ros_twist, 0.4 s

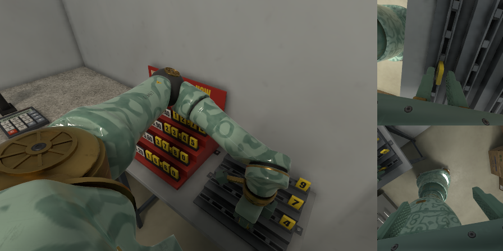R 313 -153 427, 0 0 -100, 0 -100 0, 110. L 376 178 53, 0 1 -100, 96 30 0, 22. Base. Head 56 38. Camera 119 72 552, 44 65 -62, 83 -56 0

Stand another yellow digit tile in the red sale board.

right_twist: {linear: {x: 0.000, y: 0.000, z: 0.000}, angular: {x: 0.00, y: 0.00, z: 0.00}}
right_gripper: {position: 0.110}
left_twist: {linear: {x: 0.000, y: -0.001, z: -0.003}, angular: {x: 0.00, y: 0.00, z: 0.00}}
left_gripper: {position: 0.000}
cmd_vel: {linear: {x: 0.000, y: 0.000}, angular: {z: 0.000}}
head: {pan: 0.00, tilt: 0.00}
